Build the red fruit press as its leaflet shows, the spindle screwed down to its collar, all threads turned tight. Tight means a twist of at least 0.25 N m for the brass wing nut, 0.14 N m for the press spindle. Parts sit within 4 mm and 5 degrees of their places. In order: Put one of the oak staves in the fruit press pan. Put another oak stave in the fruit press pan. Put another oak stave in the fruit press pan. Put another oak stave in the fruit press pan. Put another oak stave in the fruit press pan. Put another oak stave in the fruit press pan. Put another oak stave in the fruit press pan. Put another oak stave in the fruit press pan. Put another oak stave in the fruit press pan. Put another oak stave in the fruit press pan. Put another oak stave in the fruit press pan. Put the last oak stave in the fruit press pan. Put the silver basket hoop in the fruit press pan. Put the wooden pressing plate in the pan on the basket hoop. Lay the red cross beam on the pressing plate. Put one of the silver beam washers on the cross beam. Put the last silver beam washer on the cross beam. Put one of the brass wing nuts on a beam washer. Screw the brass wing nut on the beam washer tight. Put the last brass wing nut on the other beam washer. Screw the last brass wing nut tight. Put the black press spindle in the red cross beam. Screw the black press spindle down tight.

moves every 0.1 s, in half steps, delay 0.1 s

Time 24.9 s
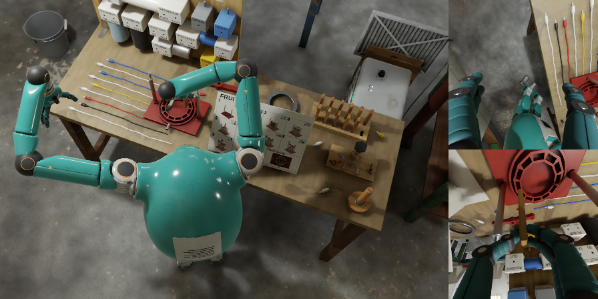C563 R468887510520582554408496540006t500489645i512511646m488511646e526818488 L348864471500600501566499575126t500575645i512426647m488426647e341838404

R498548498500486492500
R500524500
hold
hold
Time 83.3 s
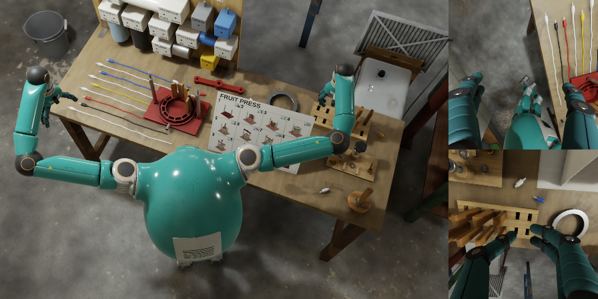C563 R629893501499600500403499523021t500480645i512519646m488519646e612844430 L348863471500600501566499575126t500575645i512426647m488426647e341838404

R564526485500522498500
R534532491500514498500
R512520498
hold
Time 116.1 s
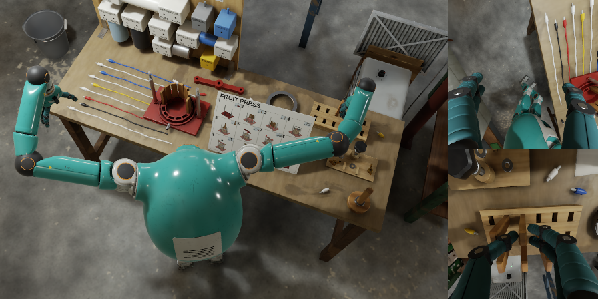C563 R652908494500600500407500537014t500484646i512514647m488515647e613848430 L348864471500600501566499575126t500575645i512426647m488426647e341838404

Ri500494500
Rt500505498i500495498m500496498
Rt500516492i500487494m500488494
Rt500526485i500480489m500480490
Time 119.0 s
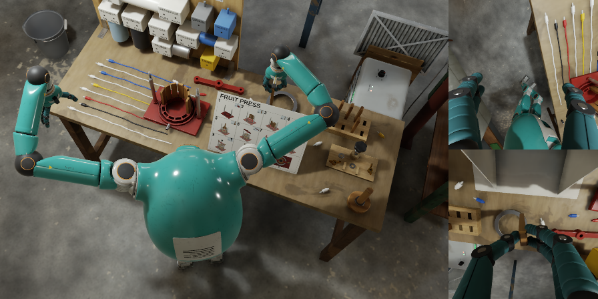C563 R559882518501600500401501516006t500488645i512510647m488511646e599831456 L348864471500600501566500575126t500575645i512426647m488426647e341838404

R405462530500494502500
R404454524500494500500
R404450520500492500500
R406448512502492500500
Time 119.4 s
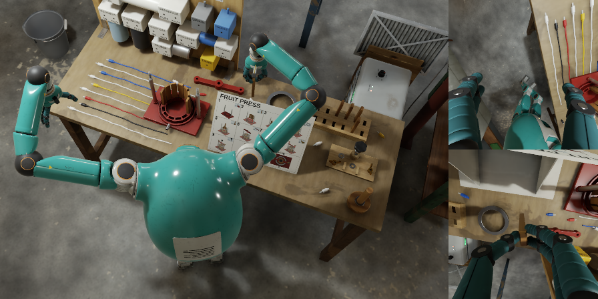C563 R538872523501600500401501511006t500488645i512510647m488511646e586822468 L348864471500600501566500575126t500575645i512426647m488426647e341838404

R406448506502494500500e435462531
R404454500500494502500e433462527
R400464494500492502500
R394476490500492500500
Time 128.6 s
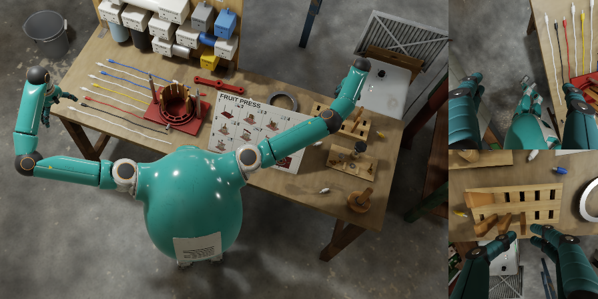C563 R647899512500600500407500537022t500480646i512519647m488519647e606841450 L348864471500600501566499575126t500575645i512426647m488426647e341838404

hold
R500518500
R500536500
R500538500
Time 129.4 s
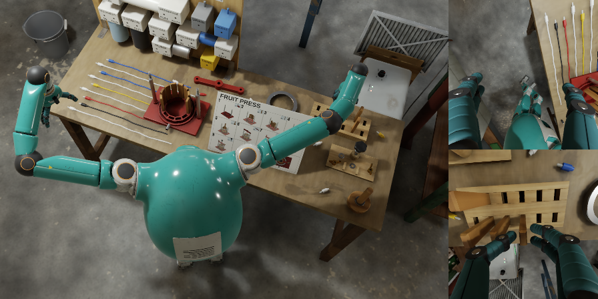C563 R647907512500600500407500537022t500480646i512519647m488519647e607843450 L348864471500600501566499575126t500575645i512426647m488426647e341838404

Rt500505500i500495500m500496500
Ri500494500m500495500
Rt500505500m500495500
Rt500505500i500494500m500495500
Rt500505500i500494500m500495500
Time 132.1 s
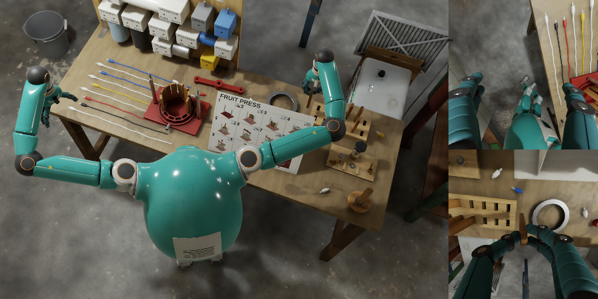C563 R605888515501600500402501521006t500489645i512511647m488512647e609840441 L348864471500600501566500575126t500575645i512426647m488426647e341838404

R392484504500486502500
R392480504500484502500e481478530
R394476506500484500500e475470538
R394468510500484500500e469466545
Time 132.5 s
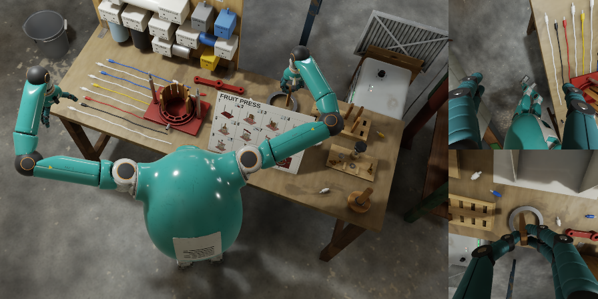C563 R578884516501600500400501508006t500489645i512511647m488512647e605835449 L348864471500600501566500575126t500575645i512426647m488426647e341838404

R396466512498486502500e463464549
R400460518498486502500
R402454522500484500500
R404450522500484500500
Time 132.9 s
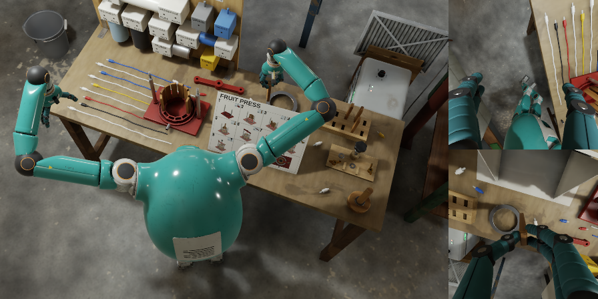C563 R555876520501600500400501497006t500489645i512511647m488512647e595827460 L348864471500600501566500575126t500575645i512426647m488426647e341838404

R404450522500484502500
R402454522500484502500
R400458520500484500500e429464543
R398464514500486500500e425464539
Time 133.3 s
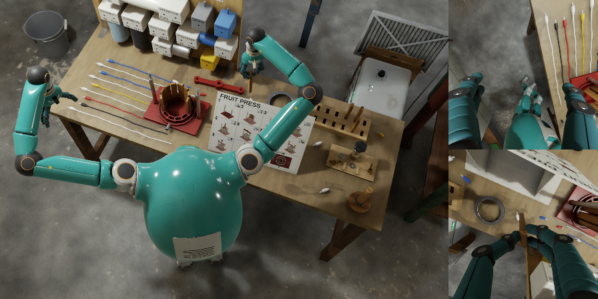C563 R537866524500600500401500486006t500489645i512511647m488512647e584821469 L348864471500600501566500575126t500575645i512426647m488426647e341838404

R396470508500486500500e425470535
R392478500500484500500e425476531
R390490496500484500500e425482529
R392498490502486502500
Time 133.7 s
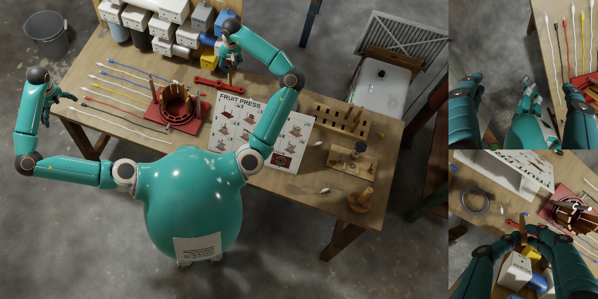C563 R513860526501600499403501474006t500489645i512511647m488512647e567814477 L348864471500600501566500575126t500575645i512426647m488426647e341838404

R392504484502486502500
R396516480500484500500
R396520478500484500500
R395526474500486502500
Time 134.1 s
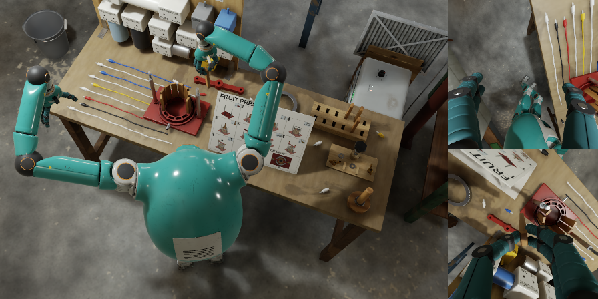C563 R486861522501600500408501462006t500489645i512511647m488512647e546812483 L348864471500600501566500575126t500575645i512426647m488426647e341838404

R397532472500486502500
R401538472500484500500
R405546472500484500500e422512510
R411558472500484502500e426514507
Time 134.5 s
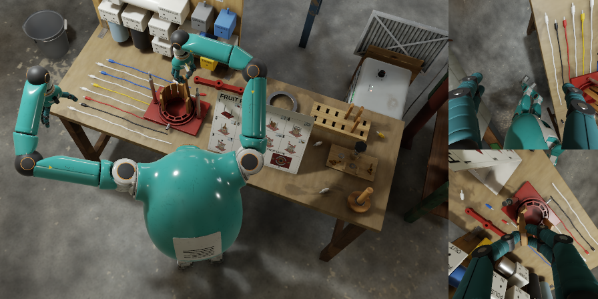C563 R464869516501600500413501452006t500489645i512511647m488512647e529814486 L348864471500600501566500575126t500575645i512426647m488426647e341838404

R417566474500484502500e436524509
R432574477500486502500
R448584483500486500500
R470570489500488502500
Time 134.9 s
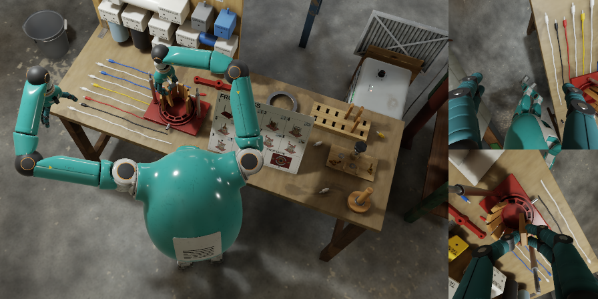C563 R448882511501600500418500443006t500489645i512511647m488512647e519819488 L348864471500600500566500575126t500575645i512426647m488426647e341838404

R488554494
R500530498500498500500
R502510500500498500500
hold
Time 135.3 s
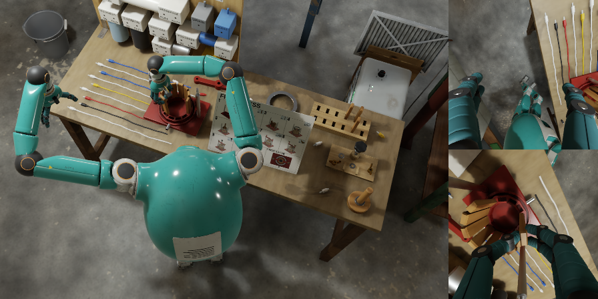C563 R444894509501600500421500438006t500489645i512511647m488512647e515824490 L348864471500600501566499575126t500575645i512426647m488426647e341838404

hold
R496508506498502504500
R494516512494504506500m500477488
R496518512494504504500
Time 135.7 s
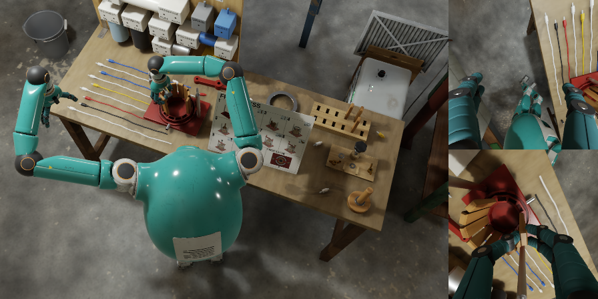C563 R444895510498600499421498439006t500489645i512511647m488512647e516826491 L348864471500600501566499575126t500575645i512426647m488426647e341838404

R498516504498502502500
R498516500
R500516500
R500520500
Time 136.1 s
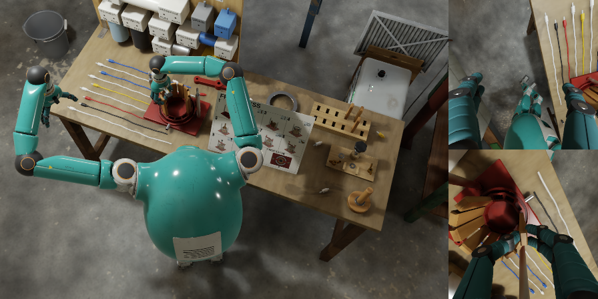C563 R443899511497600497420496440006t500489645i512511647m488512646e515828492 L348864471500600501566499575126t500575645i512426647m488426647e341838404

R500524500
R500526500
R500526500
R500516500
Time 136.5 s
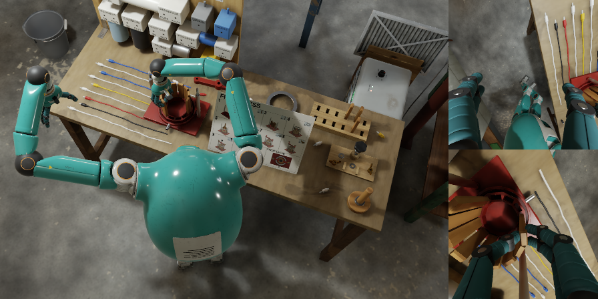C563 R443904511497600497420496440006t500489645i512511647m488512646e515830493 L348864471500600501566499575126t500575645i512426647m488426647e341838404

hold
hold
Rt500520490i500482492m500482492
Rt500507497i500494498m500494498
Rt500499500i500501500m500501500
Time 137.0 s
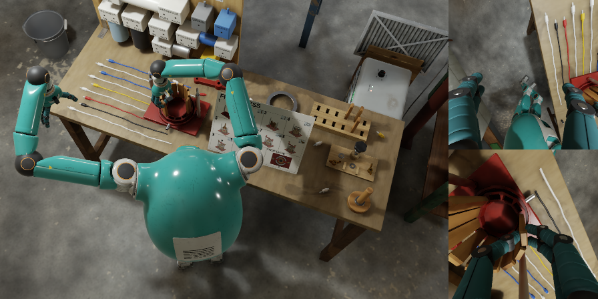C563 R443905511497600497420496440006t500488645i512511647m488512646e515831493 L348864471500600501566499575126t500575645i512426647m488426647e341838404

Rt500498500i500502500m500502500
Rt500497500i500503500m500503500
Rt500497500i500504500m500504500
R500500500t500494500i500506500m500506500
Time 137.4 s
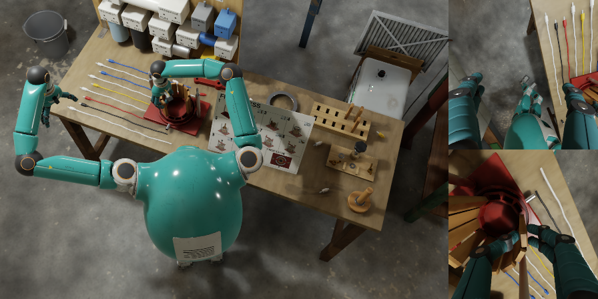C563 R443906511497600497420496440012t500485645i512514647m488514647e515831493 L348864471500600501566500575126t500575645i512426647m488426647e341838404

Rm500504500
R500500500i500503500
hold
R500496500
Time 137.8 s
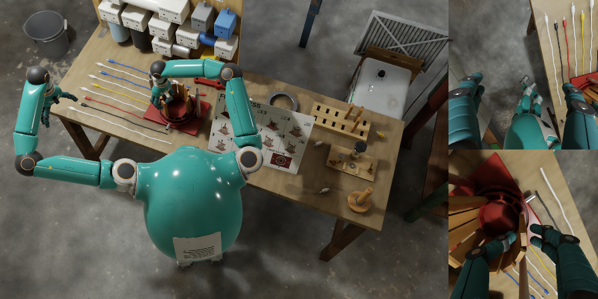C563 R443906511497600497420496440022t500480645i512519647m488519647e515831493 L348864471500600501566499575126t500575645i512426647m488426647e341838404

R500478500
R504458502500502500500
R528450511500508500500
R556456525500512500500
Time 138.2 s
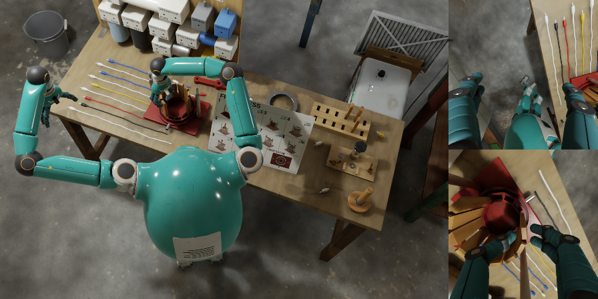C563 R446898512497600497419496442022t500480645i512519647m488519647e518828492 L348864471500600501566499575126t500575645i512426647m488426647e341838404

R583470532500516500500
R597482536500518500500
R603488536500518498500
R605492534500518498500
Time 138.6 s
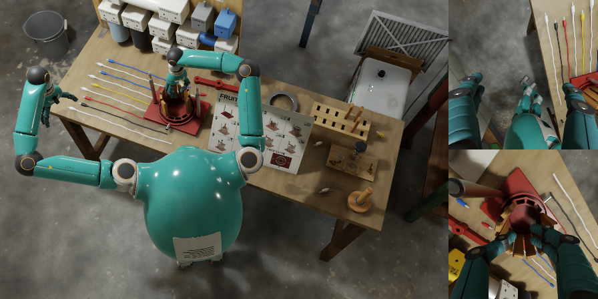C563 R463893519496600498413496451022t500480645i512519647m488519647e531824492 L348864471500600501566499575126t500575645i512426647m488426647e341838404

R605494530500518498500
R605496526500518498500
R606496522500520498500e580494476
R606496520500520498500e575494473
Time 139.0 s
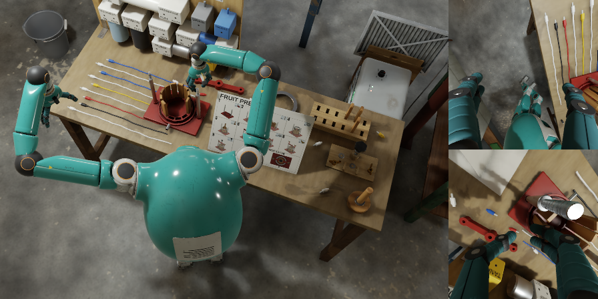C563 R489892526497600499406497466022t500480645i512519647m488519647e554823489 L348864471500600501566499575126t500575645i512426647m488426647e341838404

R606494516500518498500
R608498508500518498500
R608494502500518500500
R608494496500518498500
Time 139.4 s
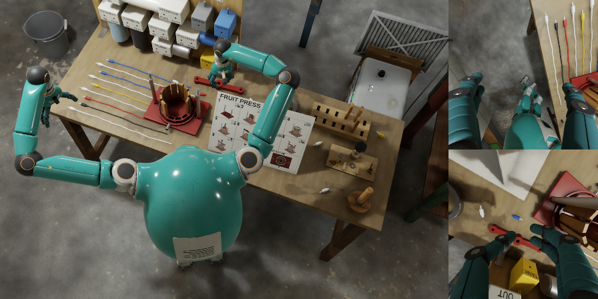C563 R510891528497600499402497478022t500480645i512519647m488519647e567824483 L348864471500600501566499575126t500575645i512426647m488426647e341838404

R608496490500518498500
R606496486500518498500
R606496482500520498500
R608494478500520498500
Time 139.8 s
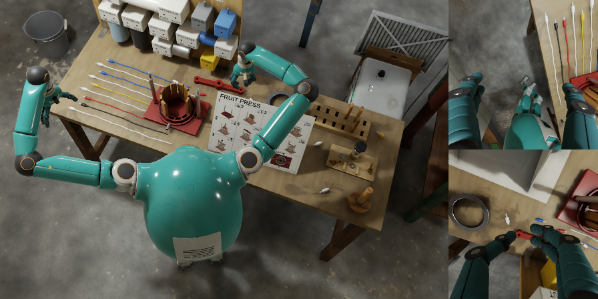C563 R534890526498600500400498492022t500480645i512519647m488519647e584826473 L348864471500600501566499575126t500575645i512426647m488426647e341838404

R606494474500518498500
R603496470500518498500
R603496466500518498500
R601496464500518498500
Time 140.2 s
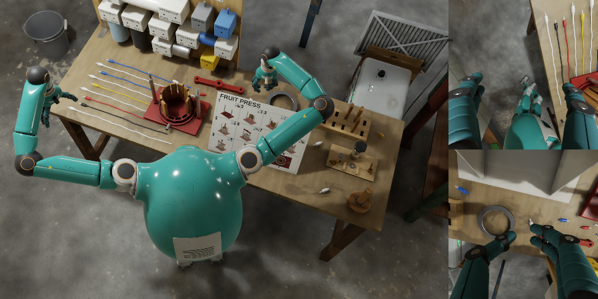C563 R561889518499600500400499508022t500480645i512519647m488519647e601833455 L348864471500600501566499575126t500575645i512426647m488426647e341838404

R601496464500518498500
R601498464500518498500
R603500464500520498500
R601500464500520498500
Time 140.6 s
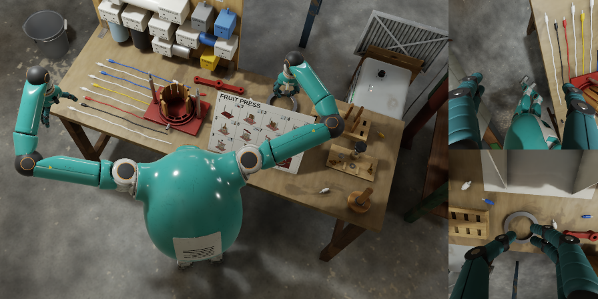C563 R581889511499600501402499521022t500480645i512519647m488519647e608839444 L348864471500600501566499575126t500575645i512426647m488426647e341838404

R601502464498518498500e521536448
R603504466498518498500
R603504470500514498500
R605504470500510498500
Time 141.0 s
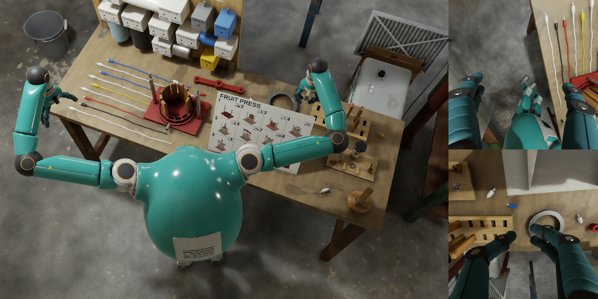C563 R606890502500600500406500535022t500480645i512519647m488519647e613847430 L348864471500600501566499575126t500575645i512426647m488426647e341838404

R606504474
R606504476
R608504476e502508492
R608504478e500504502
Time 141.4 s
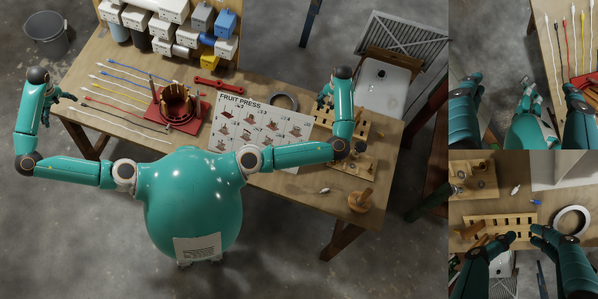C563 R627891497500600500407500537022t500480645i512519647m488519647e613849426 L348864471500600501566499575126t500575645i512426647m488426647e341838404

R608506480e498496512
R606508482
R602514484
R592522486
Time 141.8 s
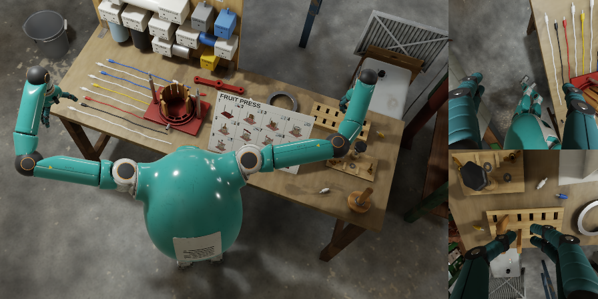C563 R653893491499600500407500537022t500480645i512519647m488519647e612847431 L348864471500600501566499575126t500575645i512426647m488426647e341838404

R564530491
R534532497502502498500
R512520500
hold
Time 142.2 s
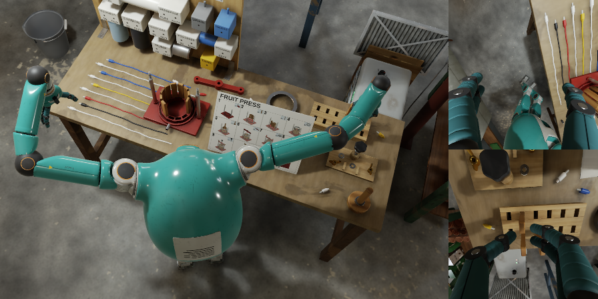C563 R662898490500600500407500538022t500480645i512519647m488519647e611845435 L348864471500600501566499575126t500575645i512426647m488426647e341838404

hold
R500522502500500500500
R502542500
R500544500
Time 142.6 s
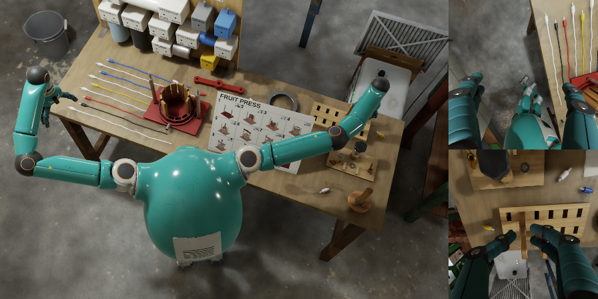C563 R662902490500600500407500538022t500480645i512519647m488519647e612846435 L348864471500600501566499575126t500575645i512426647m488426647e341838404

R500536500
R498520500
R500506500
hold
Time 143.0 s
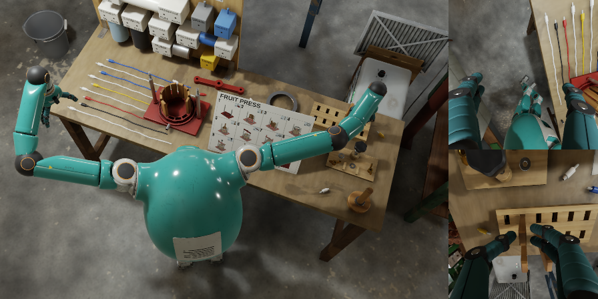C563 R662908490500600500407500537022t500480645i512519647m488519647e612846435 L348864471500600501566499575126t500575645i512426647m488426647e341838404

R500500500t500504500i500495500m500496500
Rt500505500i500494500m500495500
Rm500495500
Rt500505500i500494500m500495500
